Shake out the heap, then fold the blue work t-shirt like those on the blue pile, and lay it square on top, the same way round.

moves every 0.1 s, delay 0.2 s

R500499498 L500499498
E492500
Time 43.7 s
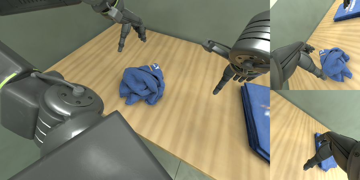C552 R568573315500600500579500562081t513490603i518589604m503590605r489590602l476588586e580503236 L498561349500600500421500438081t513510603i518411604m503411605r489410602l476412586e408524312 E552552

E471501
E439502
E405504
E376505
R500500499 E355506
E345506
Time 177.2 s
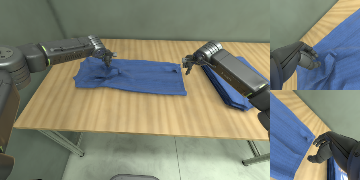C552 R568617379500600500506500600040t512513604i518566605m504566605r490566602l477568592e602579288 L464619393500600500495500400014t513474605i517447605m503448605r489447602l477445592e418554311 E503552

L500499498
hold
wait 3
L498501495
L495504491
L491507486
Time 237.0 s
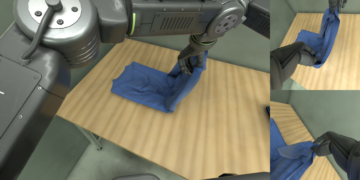C552 R574577380500600500507500600000t515541602i519552607m502541603r489540603l476542592e610544292 L552577334536589472540458418000t517457601i518447607m504459602r489460602l476457592e474525299 E494552

R499498498
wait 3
B503505500
B509516500
R497499500 B517530500
B523539500
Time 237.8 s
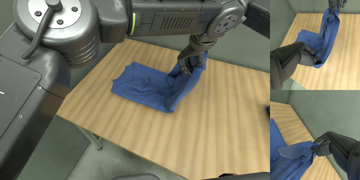C552 R573577380500600500507500600000t515541602i519552607m502541603r489540603l476542592e610544292 L552577334536589472540458418000t517457601i518447607m504459602r489460602l476457592e474525299 E494552

B525542500
L498500499 B521536500
B514523500
hold
hold
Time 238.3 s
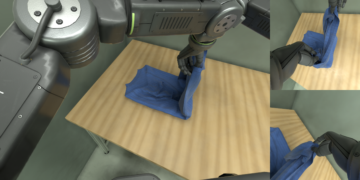C552 R574577380501600500507500600000t515541602i519552607m502541603r489540603l476542592e613543290 L553577334537588471539457419000t517457601i518447607m504459602r489460602l476457592e477525298 E494552

hold
hold
hold
hold
hold
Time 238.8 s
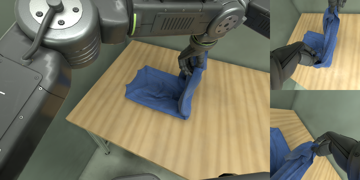C552 R573577380500600500507500600000t515541602i519552607m502541603r489540603l476542592e609544292 L552577334536589472540458418000t517457601i518447607m504459602r489460602l476457592e474525300 E494552

hold
R500500498 L500500498
R496503500 L495503500
R491508502500499500500 L491508502500499500500
R487514505500498500500 L486514505501498501500
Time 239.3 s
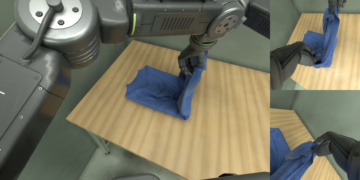C552 R573577380500600500507500600000t515541602i519552607m502541603r489540603l476542592e610544292 L552577334536589472540458418000t517457601i518447607m504459602r489460602l476457592e474525299 E494552

R484519507 L484519506501497502500e491511507
R480524508500497500500 L480524508502497502500e487515510
R478527509500497500500 L478527509502497502500e485517511
R476528510501497500500 L476528510502497502500e484519511
R475529511501497500500 L475528510501497503500e484521510
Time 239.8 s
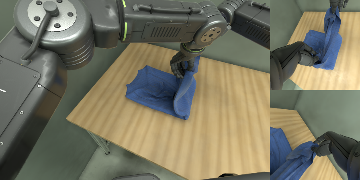C552 R567586384500600500504500600000t515541602i519552607m502541603r489540603l476542592e607546296 L546586338535590474543460419000t517457601i518447607m504459602r489460602l476457592e469529303 E494552

R475528511501497500500 L475528510501496503500e485522509
R475528511501497500500 L474528510502496503500e484523509
R474528510500497500500 L474528510502495503500e483524508
R474527511500496500500 L474528510502495503500e485522507
R474527511500496500500 L473528510502495503500
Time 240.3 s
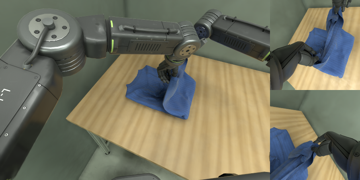C552 R558597388500600500500500600000t515541602i519552607m502541603r489540603l476542592e602549301 L537596342533592478548463421000t517457601i518447607m504459602r489460602l476457592e463535306 E494552

R474526511501497500500 L474527510502495503500e487520505
R473527511501497500500 L474527511502495503500e485523504
R474527511501497500500 L474527511502495503500e488523504
R474528512501497500500 L474528511502495504500e487523502
R475527512 L474527511502496504500e489525503
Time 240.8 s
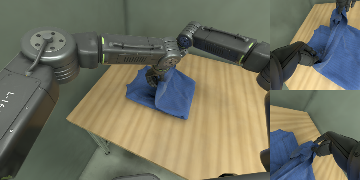C552 R548608393500600500495500600000t515541602i519552607m502541603r489540603l476542592e593554308 L527608347531593482555467423000t516457601i518447607m503459602r489460602l476457592e457544308 E494552

R475528511501498500500 L475528511501496504500
R475527511501498500500 L476528511501497503500
R477526510500498500500 L477527510501497503500e493521500
R479524509500498500500 L479524509502497503500e492524499
R483519507 L483520507
